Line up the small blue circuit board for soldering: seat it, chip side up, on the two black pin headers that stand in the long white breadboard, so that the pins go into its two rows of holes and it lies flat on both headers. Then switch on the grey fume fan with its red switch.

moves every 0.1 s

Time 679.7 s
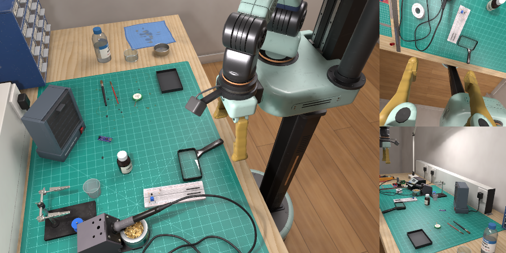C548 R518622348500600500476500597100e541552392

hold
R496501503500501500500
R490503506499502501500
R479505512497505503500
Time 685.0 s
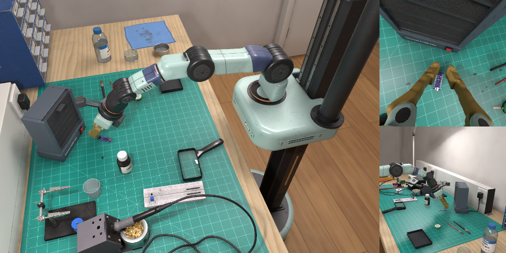C548 R423684406446583513524500597016e504622409

R500513500
R500511500
R500507501
R500504501
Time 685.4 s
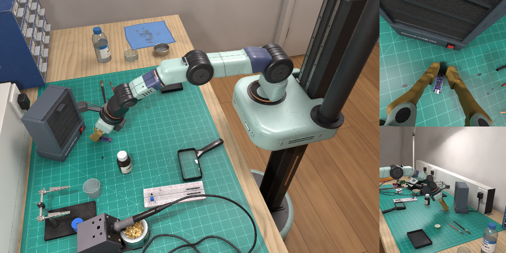C548 R423688406446583513524500597016e503625409

R500502500
hold
R500501500
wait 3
R500500500500501500484
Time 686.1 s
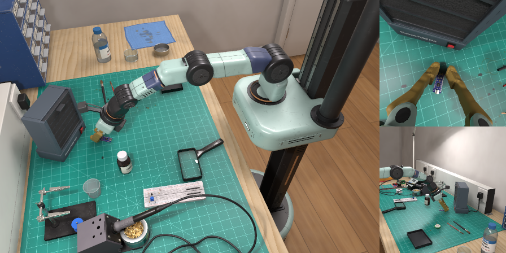C548 R423689406446583513524500597016e503625409

hold
hold
hold
hold
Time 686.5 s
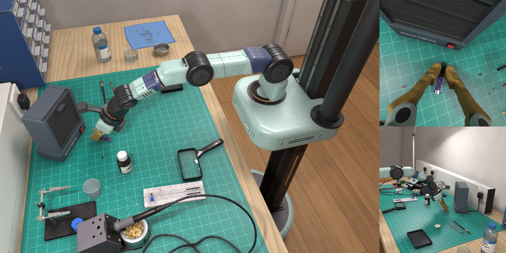C548 R423688406446583514525500597005e503626409

hold
hold
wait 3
R501492499
R504484498
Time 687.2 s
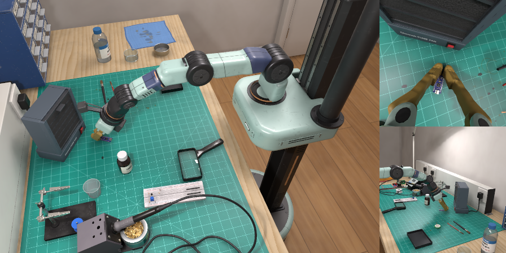C548 R424687406446583514525500597004e503625409

R514476494
R526473489501500499500
R538479484501499499500
R547488480501498499500
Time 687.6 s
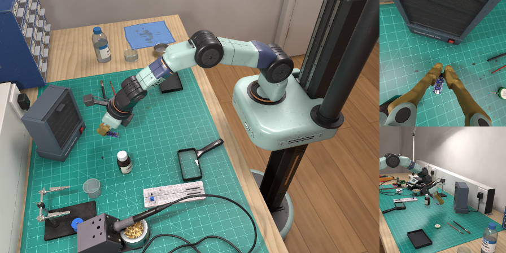C548 R433678401446583514524500597004e509607407

R551496477500497499500
R552500476500496499500
R551501474501495498500
R549501470501494498500
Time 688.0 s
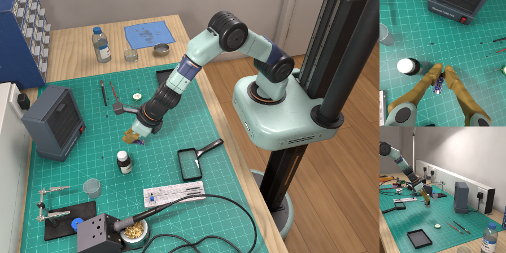C548 R455676391445583512518499598004e521594403

R546502466500492499500
R543502463500490499500
R540501459500489499500
R537501457501488499500
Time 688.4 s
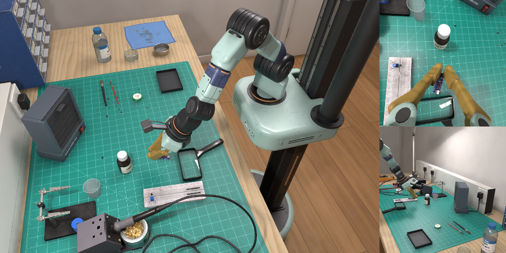C548 R471676378444583506507498600004e530590397

R535502456500488499500
R532504457500488500500
R527506464500489500500
R521507473500492500500
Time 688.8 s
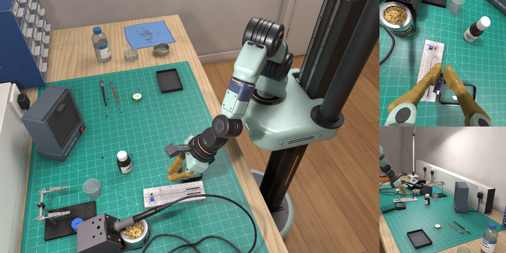C548 R487678359443582497489496599004e537591390

R513508482499494499500
R507509489499496499500
R503508495
R501505498500499500500
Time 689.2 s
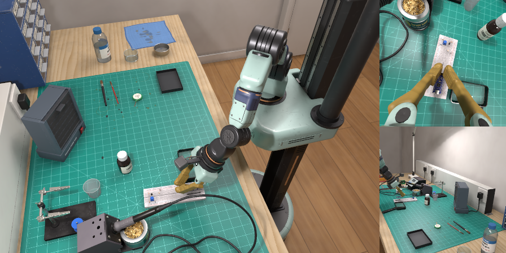C548 R490681353444583493483497599004e538593387

R501502499
hold
R500500500
hold
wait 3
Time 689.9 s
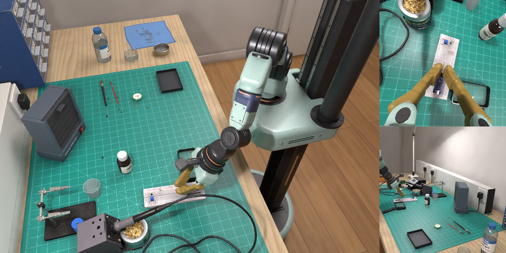C548 R491682353444583493483497598004e538594386

R503502502
R507504504
R507507504
R505508502
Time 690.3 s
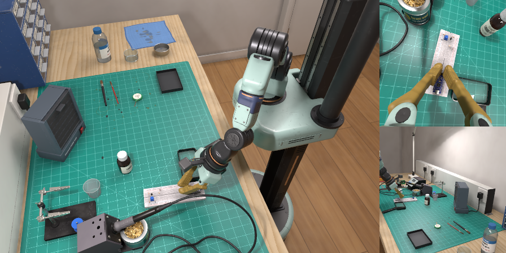C548 R493683354444583493483497599004e539594386

R502507501
R500504500
hold
R499501500
R500501500
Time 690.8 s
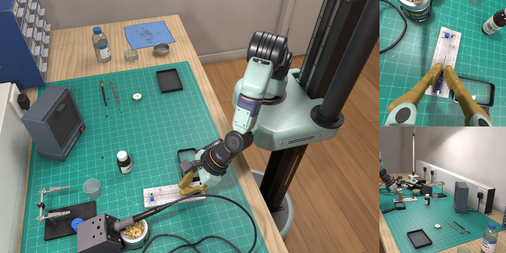C548 R493685354444583493483497598004e539595385

R501501500
R501501501
hold
R499500500
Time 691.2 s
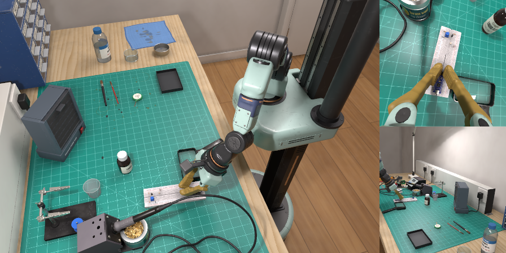C548 R493686354444583493483497598004e539595385

hold
R500500500
R501500500
hold
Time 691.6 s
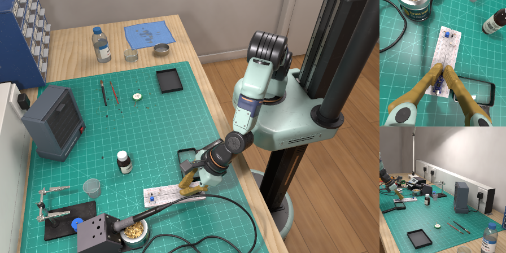C548 R493686354444583493483497598004e539595385

R500500500
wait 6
R500501501500500500510
R500501501500500500509
hold
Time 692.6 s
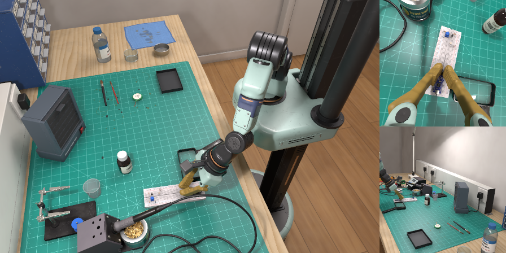C548 R493686354444583493483497599004e539595385

hold
hold
hold
hold
